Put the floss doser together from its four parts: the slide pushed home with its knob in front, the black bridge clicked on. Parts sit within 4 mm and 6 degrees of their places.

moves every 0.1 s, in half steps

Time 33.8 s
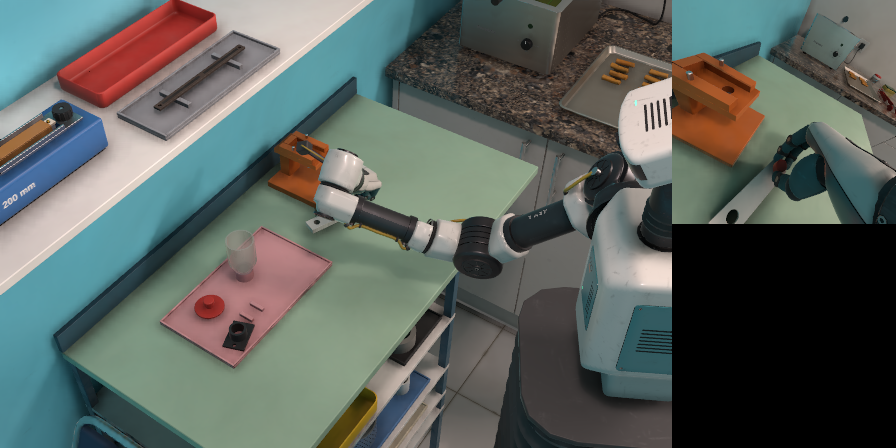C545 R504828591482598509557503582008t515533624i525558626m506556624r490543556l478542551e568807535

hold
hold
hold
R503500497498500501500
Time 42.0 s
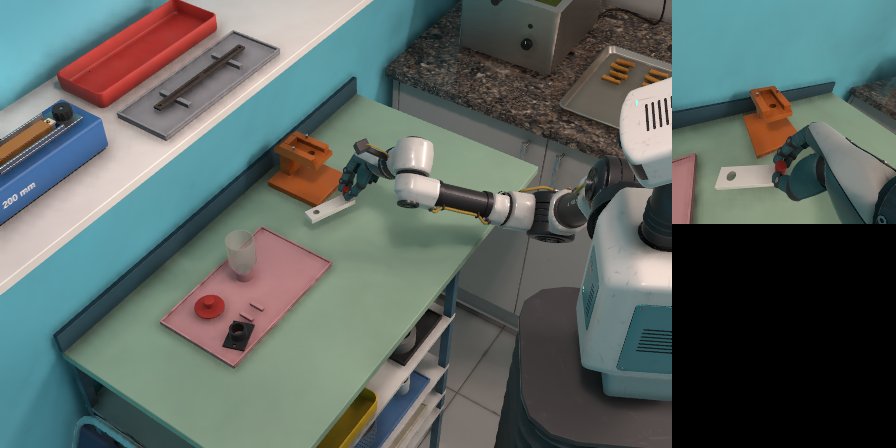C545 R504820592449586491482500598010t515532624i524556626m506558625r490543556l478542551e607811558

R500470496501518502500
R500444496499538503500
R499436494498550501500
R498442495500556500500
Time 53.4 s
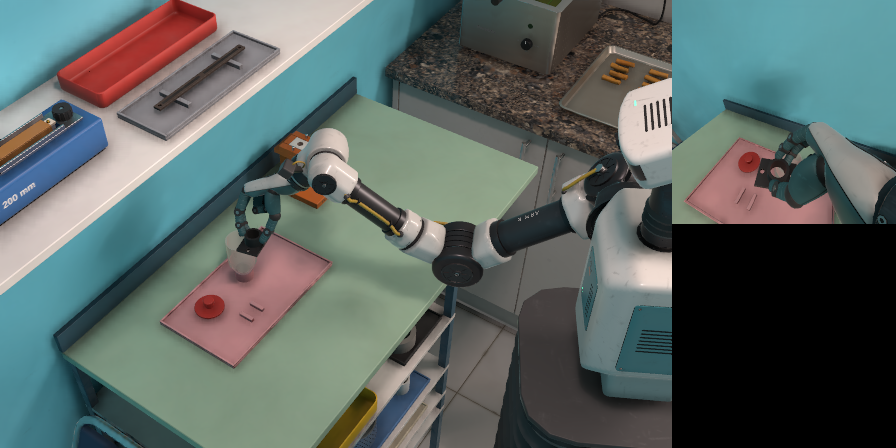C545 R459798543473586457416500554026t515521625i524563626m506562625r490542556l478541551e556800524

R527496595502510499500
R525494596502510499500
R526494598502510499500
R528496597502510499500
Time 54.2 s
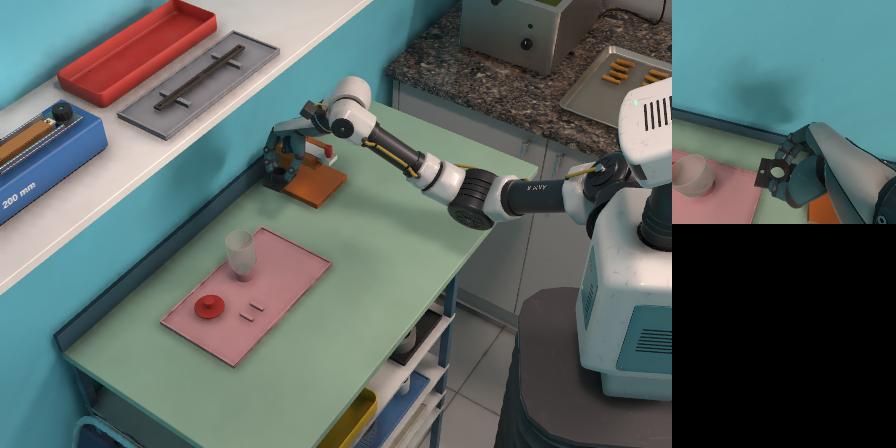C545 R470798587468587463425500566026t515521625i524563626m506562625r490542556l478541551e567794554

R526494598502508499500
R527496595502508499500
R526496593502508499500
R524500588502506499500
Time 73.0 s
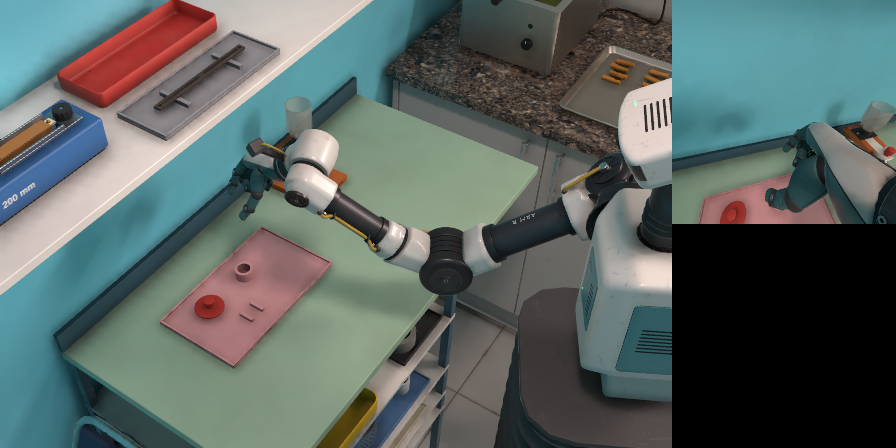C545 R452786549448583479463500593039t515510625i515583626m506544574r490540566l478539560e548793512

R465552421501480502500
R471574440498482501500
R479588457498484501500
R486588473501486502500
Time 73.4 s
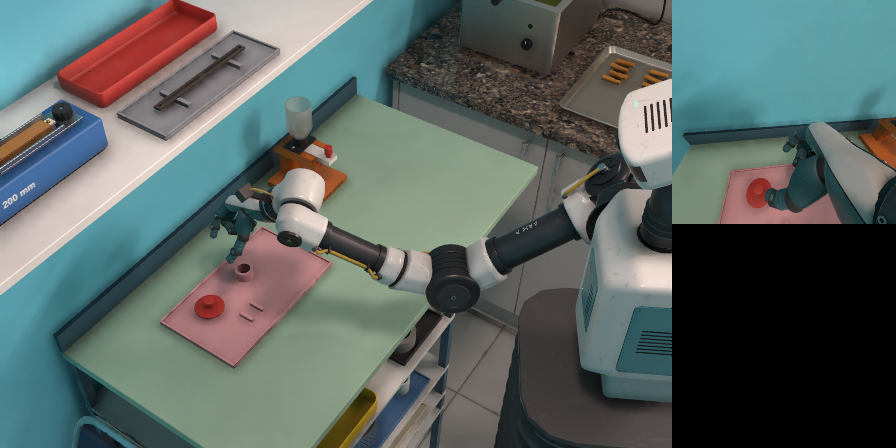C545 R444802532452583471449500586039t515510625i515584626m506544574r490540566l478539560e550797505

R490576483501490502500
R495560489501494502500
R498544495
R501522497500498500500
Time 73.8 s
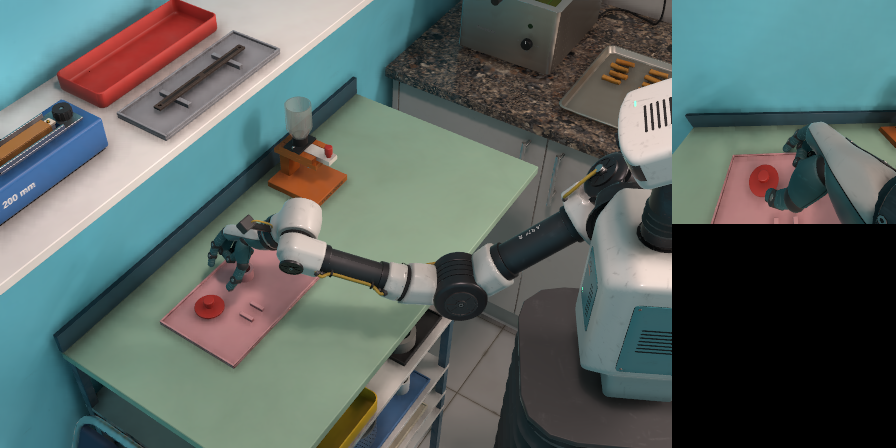C545 R442817530453582469444500583039t515510625i515584626m506544574r490540566l478539560e554801505

hold
hold
hold
R501496497
R500498496t500504500i500495500
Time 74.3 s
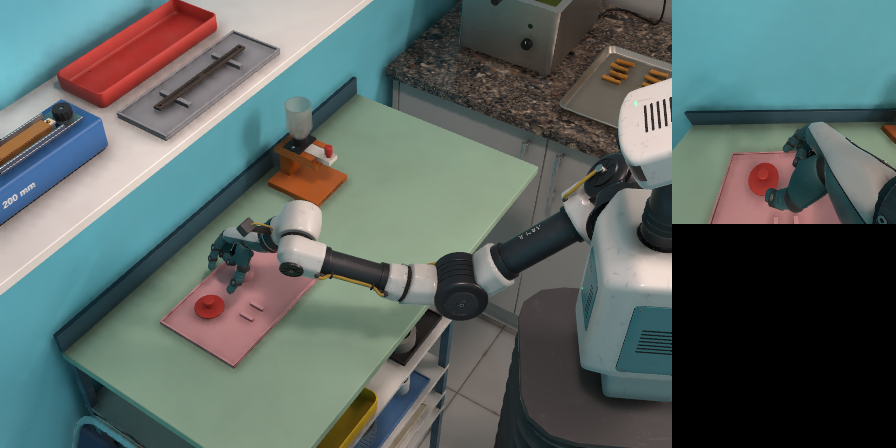C545 R442818530453583468444500583039t515510625i515583626m506544574r490540566l478539560e554801505

R492510492
R485524487498500501500i500495500
R481532482t500503500i500495500
R481530482t500504500i500495500
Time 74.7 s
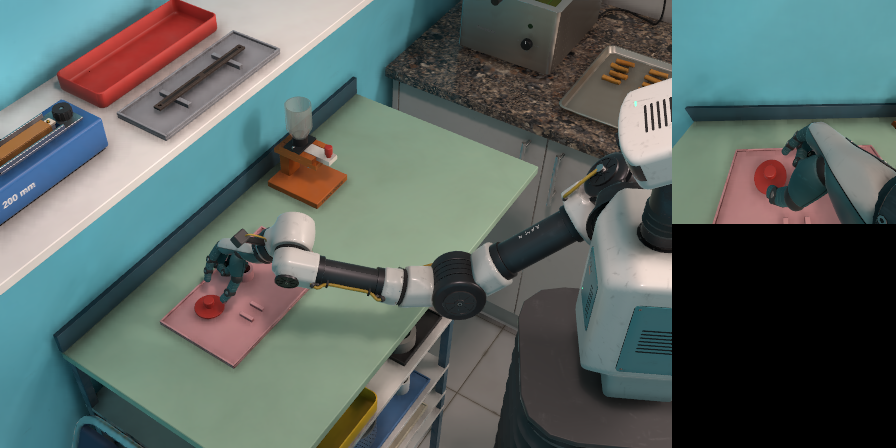C545 R438824527453582467444501583031t515514625i515576626m506544574r490540566l478539560e553799504

R483528486i500495500
R486524489t500504500i500494500
R491516491t500505500i500494500
R494510492t500505500i500494500
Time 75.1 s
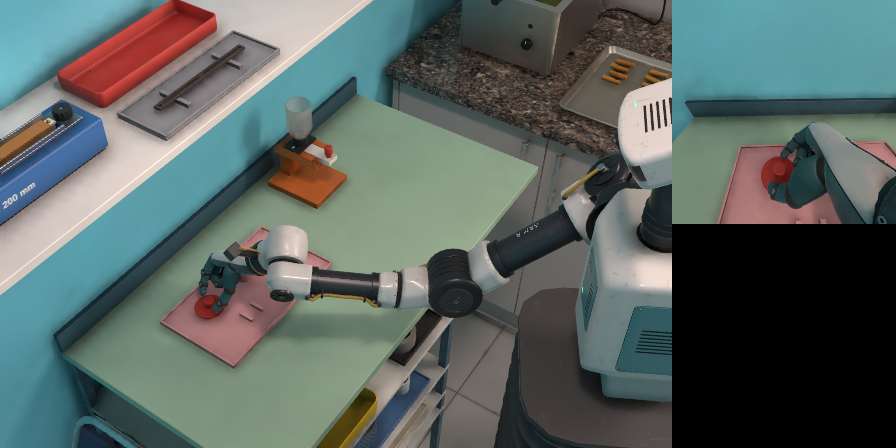C545 R435829526453582468444500583023t515519625i515571626m506544574r490540566l478539560e551797504

R498504495t500505500i500494500
R501498497501500502500t500505500i500494500
Rt500505500i500494500
Rt500506500i500494500
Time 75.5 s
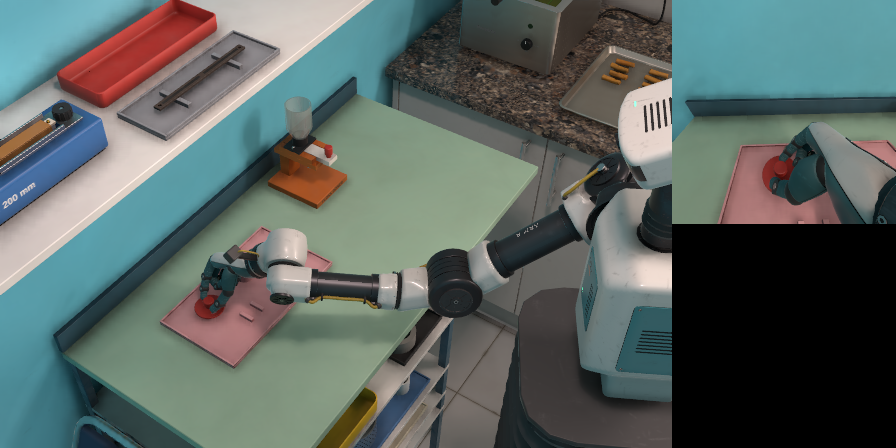C545 R435830525453582468444500583013t515525625i516563626m506544574r490540566l478539560e551797504

Rt500506500i501493500
Rt500506500i501493500
Rt500504498i501495498
Rt500509497i501490496m500500498r500500498l501500498
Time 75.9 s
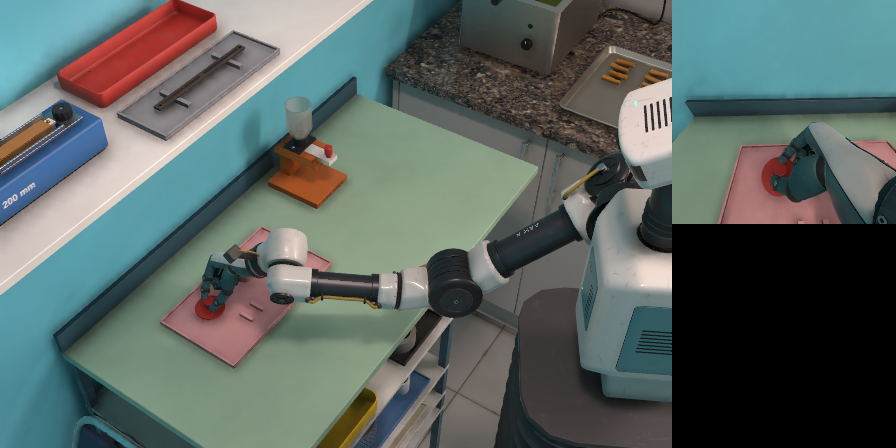C545 R435830525453582468444500583009t515527625i516559626m506544574r490540566l478539560e551797504

Rt501515495i502486494m500500497r500500497
Rt501516496i502486495m500500497r500500497l501500497
Rm500500497r500500497
Rm500500497r500500497l501500497
Rm500500497r500500497
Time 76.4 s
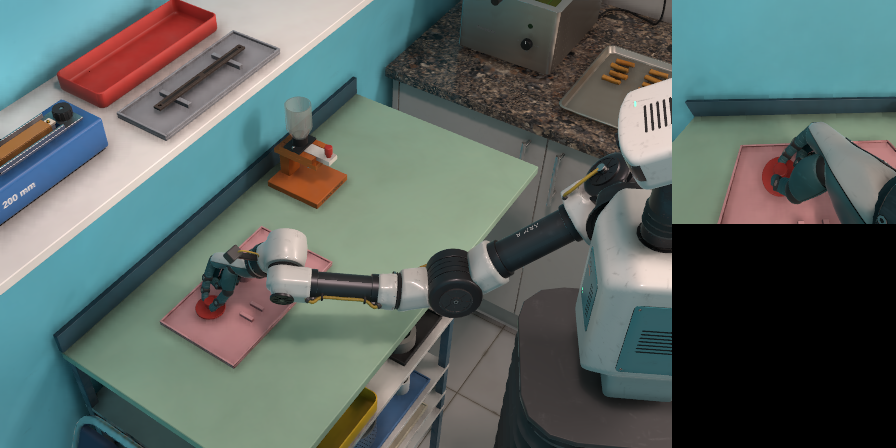C545 R435830525453582468444500583008t515528624i516559625m506544570r490540562l479539556e551797504

Ri502486495m500500497r500500497l500500498
R501486497m500500497r500501497l500500498
R501476497
R501462497m500500497l500501498
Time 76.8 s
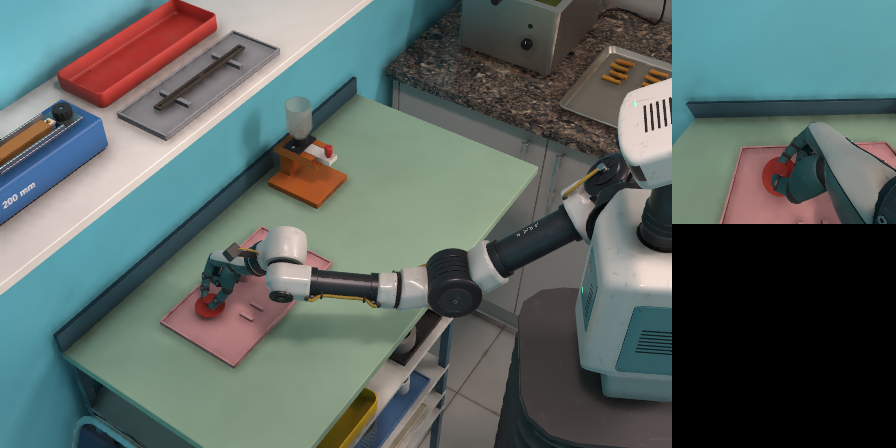C545 R435828525453582468444500583008t515528624i516559625m506544566r491540558l479539553e550797504

R501456497t502516496m500500497r499501498
R501460497
R504470498
R504482498t502515496m500501499r500502499l500501499
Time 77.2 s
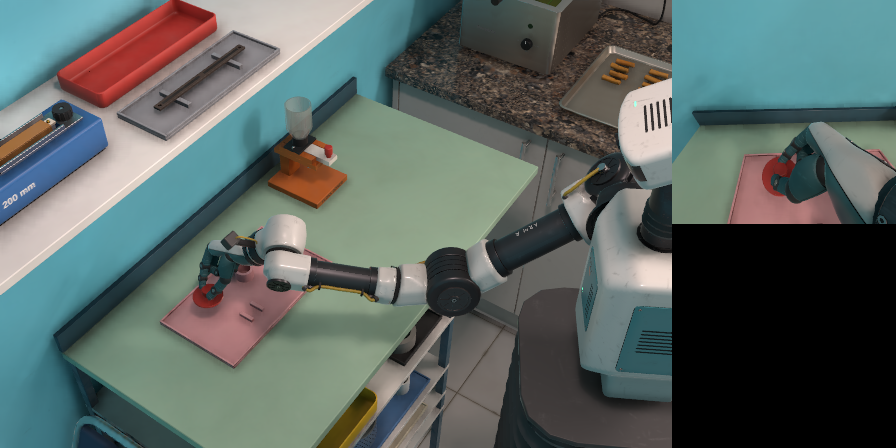C545 R435820525453582468444500583008t515529625i516559626m506544563r490541556l479540552e550795503

R501492497
hold
hold
R503462497500504500500
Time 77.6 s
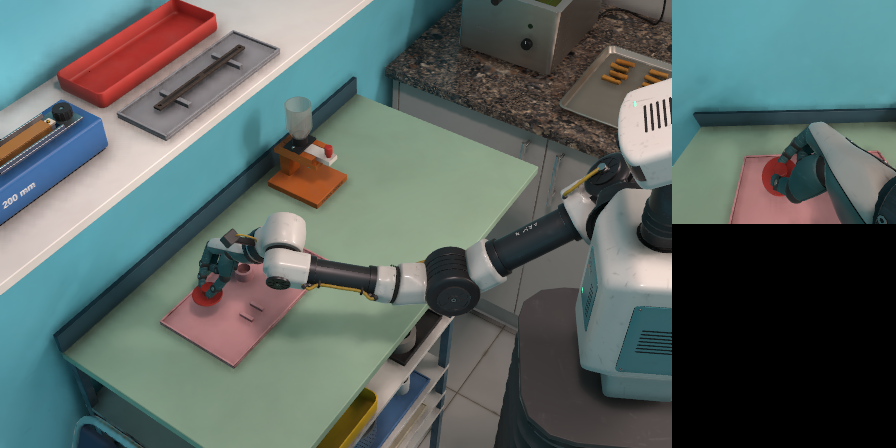C545 R435820525453582468444500583008t516529625i516559626m506545563r490543556l478541551e549795503

R503426497500508500500
R503400497500510500500
R503396497500512500500
R503388497500514500500
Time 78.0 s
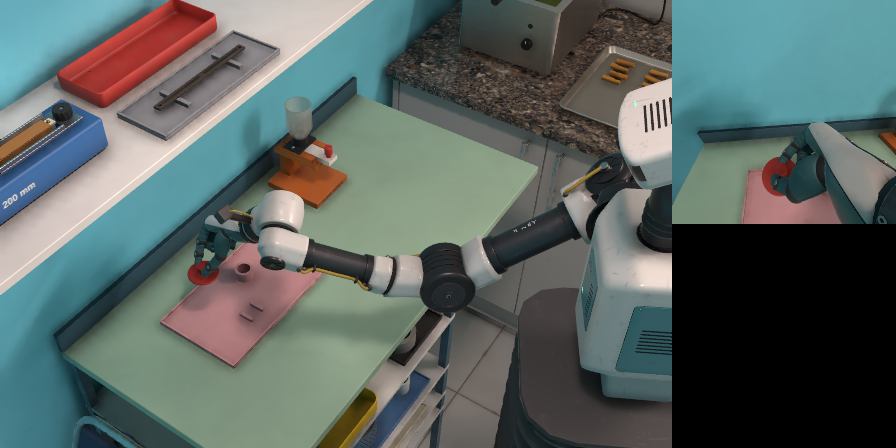C545 R435801525450582471450500587008t516529625i516559626m506545563r490543556l478541551e546790501

R504390498499514498500
R509392509499516498500
R516398526502518499500
R527422551500518500500
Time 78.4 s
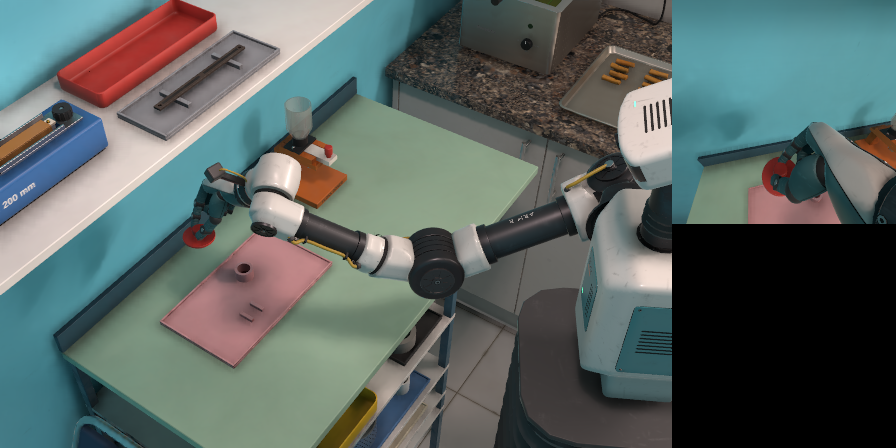C545 R436779528448582477461500592008t516529625i516559626m506545563r490543556l478541551e540779501

R537444573500520500500
R543466588500520500500
R545478592500520500500
R546490593499520498500
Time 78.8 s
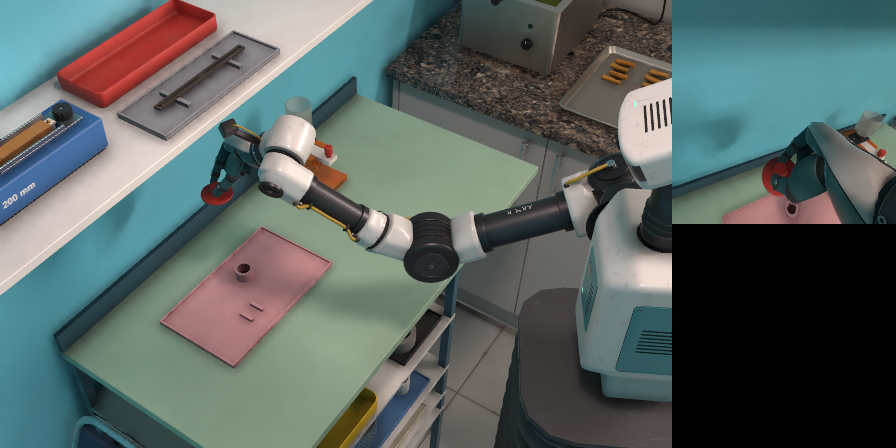C545 R444771544445582484473501596008t516529625i516559626m506545563r490543556l478541551e540779510

R545494592501520497500
R547498591502520499500
R548498593500520500500
R546498593500520500500
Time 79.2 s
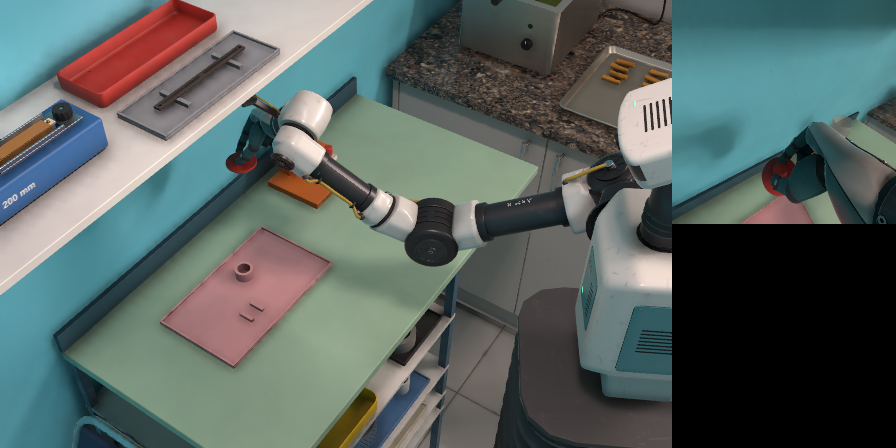C545 R455771568443582494490501600008t516529625i516559626m506545563r490543556l478541551e543782522

R546496593500520500500
R546498593500520500500
R546498593500518500500
R546498593501518497500
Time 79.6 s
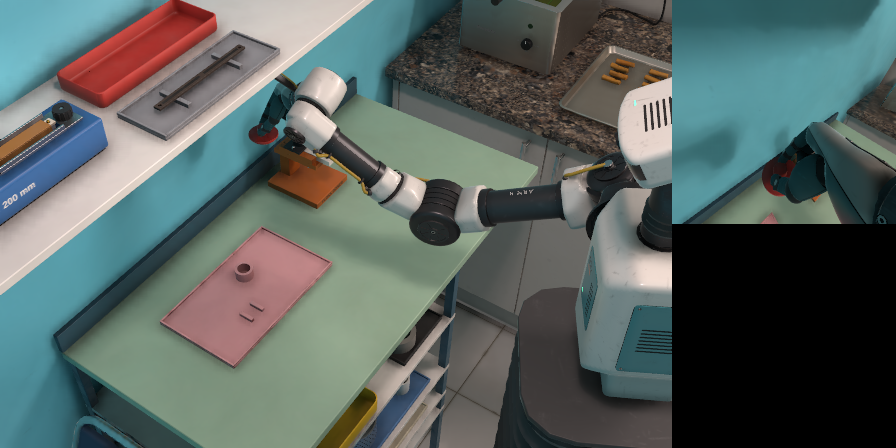C545 R464771590443582501505502600008t516529625i516559626m506545563r490543556l478541551e547782536

R545496592502516499500
R544498590500514500500
R543502586500512500500
R537504573500510500500
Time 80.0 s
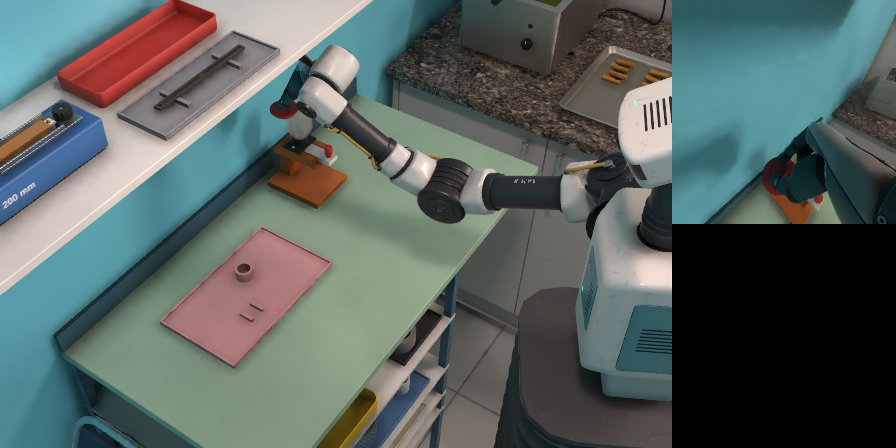C545 R474772611444583507516502599008t516529625i516559626m506545563r490543556l478541551e552780548

R530506559500506500500
R522508539502504499500
R515508524
R509504509
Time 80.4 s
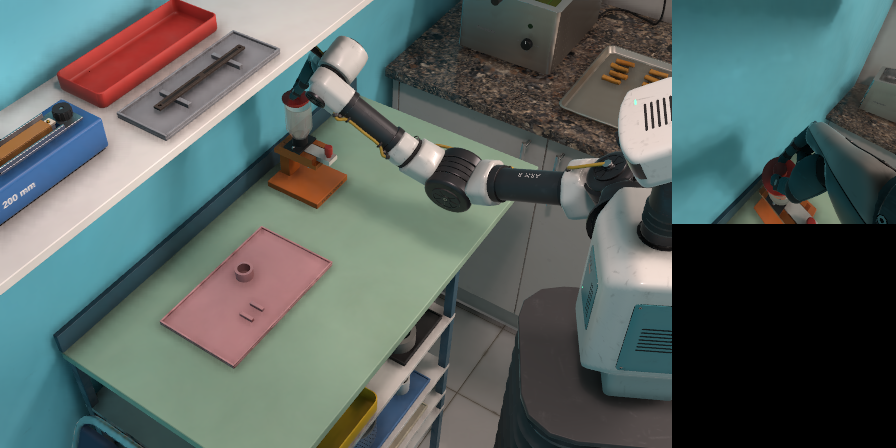C545 R478774620445583509519501598008t516529625i516559626m506545563r490543556l478541551e556780554

hold
hold
hold
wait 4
R505500496500500504500
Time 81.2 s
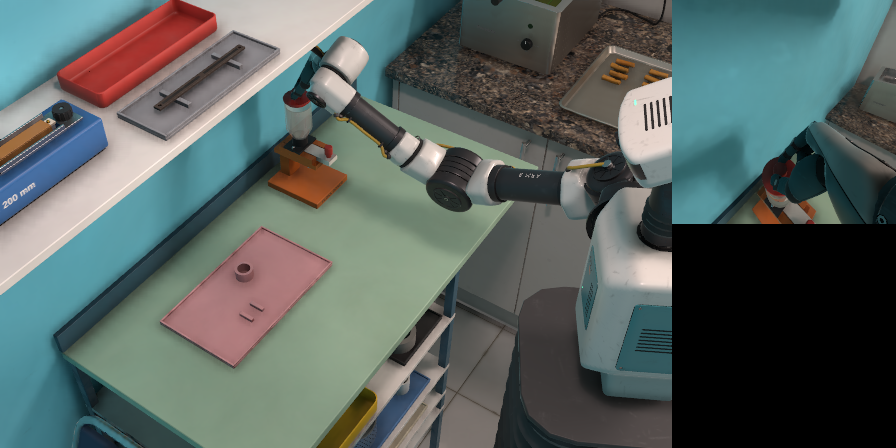C545 R479775621445583510519501598008t516529625i516559626m506545563r490543556l478541551e556780554

R506506493501500506500
R505508496502500504500
R504506498
R504506498
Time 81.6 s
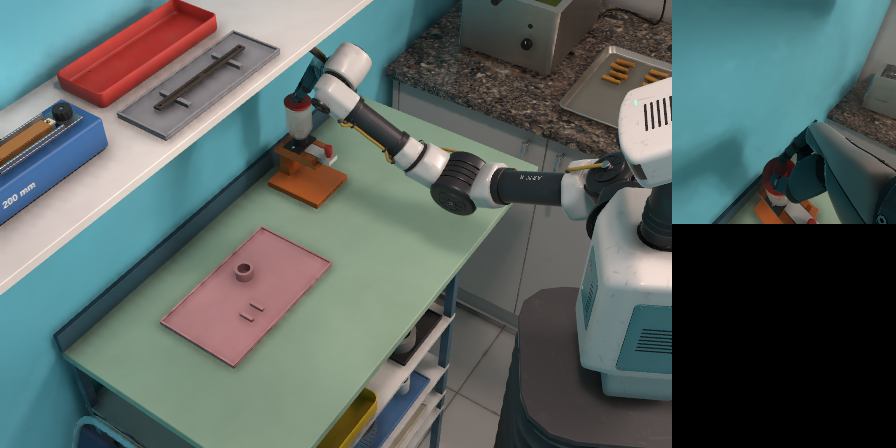C545 R479777621443581510519501598008t516529625i516559626m506545563r490543556l478541551e559783554

R503506497
R501504497
R501502497
hold
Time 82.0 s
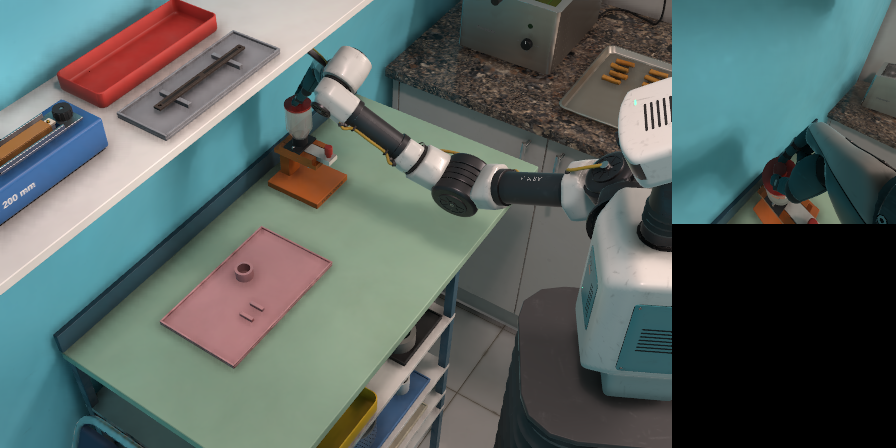C545 R479779621442581510519501598008t516529625i516559626m506545563r490543556l478541551e559784554

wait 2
Rt500508498i501493498
Rt499500500i500499500
Rt500498500i500502500
Rt500496500i499504500
Rt500491499i499513499m500500502r500499502l500499501
Rt500481499i500524499m500498506r500497503l501497503
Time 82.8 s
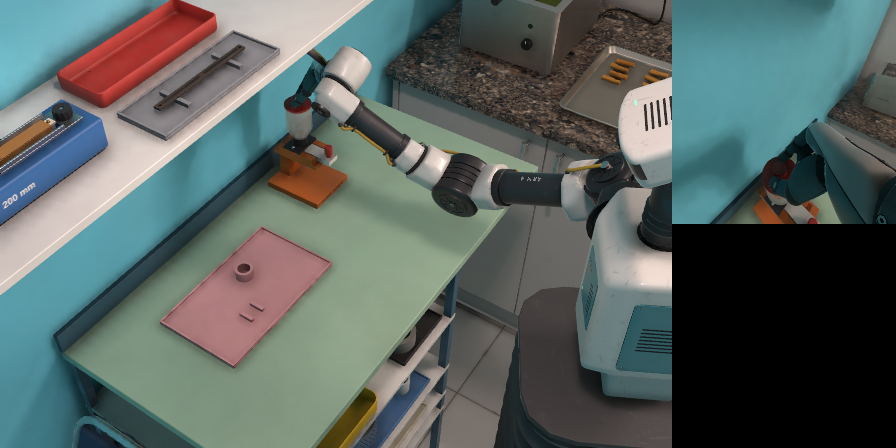C545 R479779621443581510519501598016t515523625i515565626m506545563r490543556l478541551e559784554

Rt500487500i500518500m500499504r500498506l501498505
Rm500499507r500499504
Rt499500500i500501500m500500506l500500502
Rr500500502l500500502
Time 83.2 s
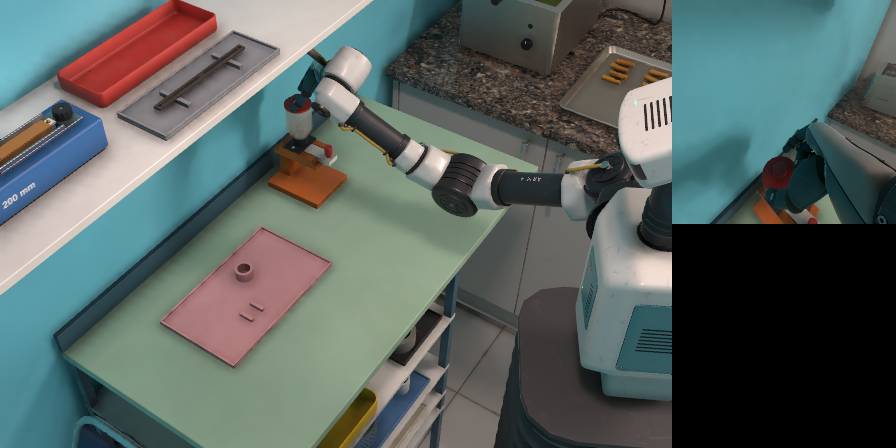C545 R479779621443581510519501598037t515511624i515583625m506543571r490541561l479539556e559784554

R510488493t500501500m500500503
R523474488r500500502
R539464478r500500502l501500502
R552462464r500500502
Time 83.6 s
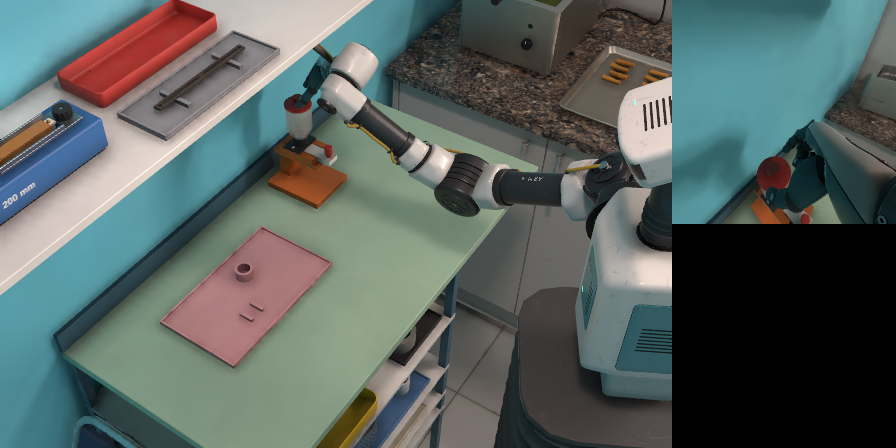C545 R484775619442581510519501598036t515511624i515582625m506543574r490540564l479539558e561786556

R555466456r500500502
R551476453
R542486457
R533492466
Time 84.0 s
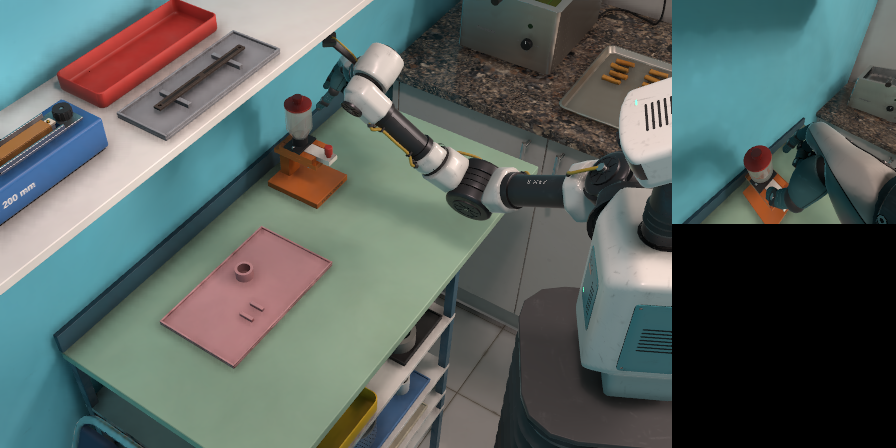C545 R494770610442581511519501598036t515511624i515582625m506543574r490540566l479539559e567791558

R523494477
hold
hold
hold
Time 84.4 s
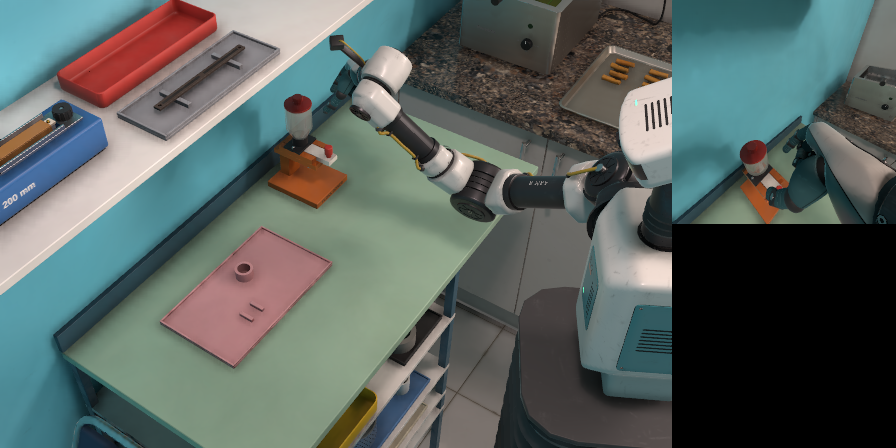C545 R497770607443581510519501598036t515511624i515582625m506543574r490540566l479539559e569792558

hold
hold
hold
hold
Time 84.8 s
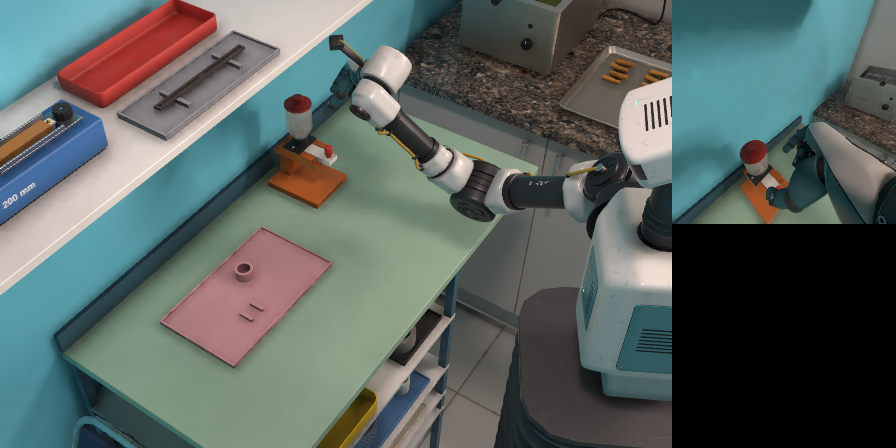C545 R497770607443581510519501598036t515511624i515582625m506543574r490540566l479539559e569792558

hold
hold
hold
hold
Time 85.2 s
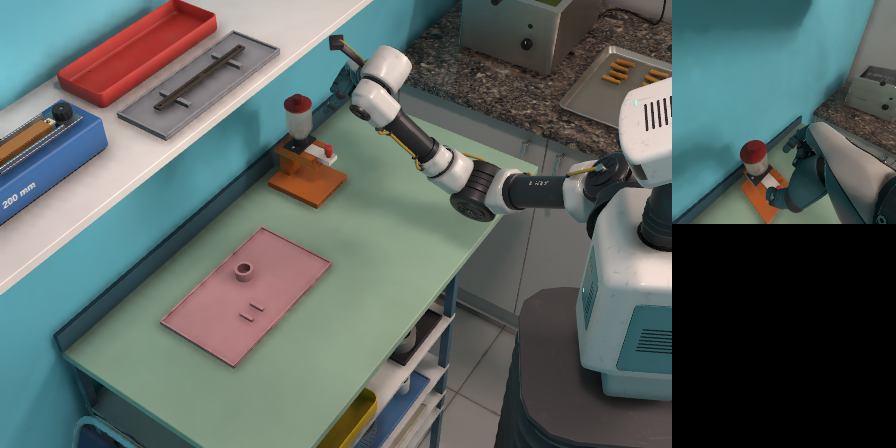C545 R497770607443581510519501598036t515511624i515582625m506543574r490540566l479539559e569792558

done
